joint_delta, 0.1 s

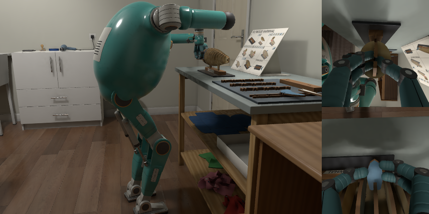R joints 110 26 -70 96 85 -93 16, 427 84 885, 5 2 -100, 22 98 3, 19, tips 0 -21 130, 12 14 132, -12 18 131. L joints 70 65 -41 79 -44 80 6, 518 166 905, -21 -86 -46, 97 -24 1, 0, tips 0 8 145, 12 -9 146, -12 -9 146. Torso joints 406. Base. Camera -480 -1473 1017, 37 90 -24, 92 -38 -1

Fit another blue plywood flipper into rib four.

R500500500500500500500504t500497500i500503500m500503500 Lt500480489i500516492m500517491 B500500500
